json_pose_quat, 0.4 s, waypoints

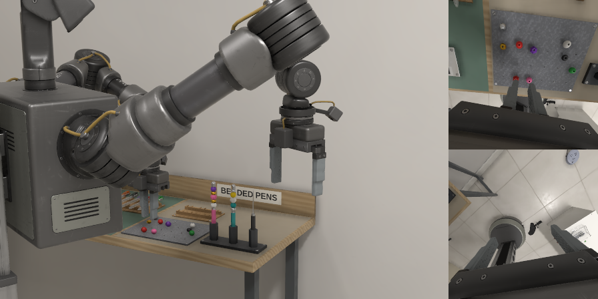R 427 -346 278, 0 0 -100, 0 -100 0, 110. L 439 259 61, 0 -1 -100, 31 -95 0, 21. Camera -478 -1349 640, 58 79 -21, 81 -59 -1
{"right": {"position": [0.427, -0.346, 0.278], "rotation": [0.000, 1.000, 0.000, -0.001], "gripper": 0.110}, "left": {"position": [0.439, 0.259, 0.061], "rotation": [0.003, 0.987, 0.159, -0.002], "gripper": 0.021}}

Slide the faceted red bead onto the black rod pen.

{"right": {"position": [0.428, -0.346, 0.278]}, "left": {"position": [0.427, 0.275, 0.046], "rotation": [0.003, 0.975, 0.221, -0.002]}}
